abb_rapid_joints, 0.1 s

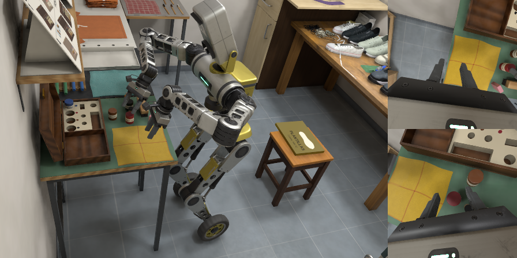R joints 82 64 -93 138 -131 67 62, 404 -169 890, 54 19 -82, 34 -94 0, 62. L joints 113 43 -100 123 -94 78 71, 419 121 985, 37 -6 -93, -17 -99 0, 38. Torso joints 354. Base. Camera 875 1111 1965, -43 -63 -65, -88 45 14
T_ROB_R: MoveAbsJ [81.7,64.1,-92.8,138.3,-130.8,67.2,62.2], vmax, fine, tool0;
T_ROB_R: g_MoveTo 62.0;
T_ROB_L: MoveAbsJ [112.7,43.0,-100.1,123.2,-94.0,78.4,71.4], vmax, fine, tool0;
T_ROB_L: g_MoveTo 38.4;
Set_torso [353.9];
Set_base [0.0,0.0,0.0];

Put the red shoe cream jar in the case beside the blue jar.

T_ROB_R: MoveAbsJ [81.8,65.0,-92.8,138.3,-130.0,65.9,60.1], vmax, fine, tool0;
Set_base [-0.1,0.0,0.0];
